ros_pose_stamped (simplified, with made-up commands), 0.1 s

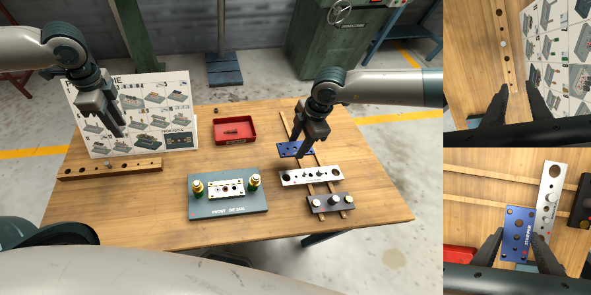R 556 -159 113, -1 0 -100, -95 -31 1, 58. L 450 401 209, -1 0 -100, 95 31 -1, 36. Base. Head 12 56. Camera 126 15 690, 54 11 -83, 20 -98 0
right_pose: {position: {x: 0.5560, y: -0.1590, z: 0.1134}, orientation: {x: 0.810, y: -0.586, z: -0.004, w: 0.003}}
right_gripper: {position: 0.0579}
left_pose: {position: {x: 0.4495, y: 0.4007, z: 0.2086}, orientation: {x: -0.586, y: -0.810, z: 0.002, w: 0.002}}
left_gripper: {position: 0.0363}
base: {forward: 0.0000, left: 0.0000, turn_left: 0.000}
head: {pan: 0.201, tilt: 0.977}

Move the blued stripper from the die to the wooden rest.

right_pose: {position: {x: 0.5948, y: -0.2080, z: 0.0846}, orientation: {x: 0.810, y: -0.586, z: -0.001, w: 0.003}}
right_gripper: {position: 0.0476}
left_pose: {position: {x: 0.4492, y: 0.4010, z: 0.2086}, orientation: {x: -0.586, y: -0.810, z: 0.002, w: 0.002}}
base: {forward: -0.0001, left: 0.0000, turn_left: 0.000}
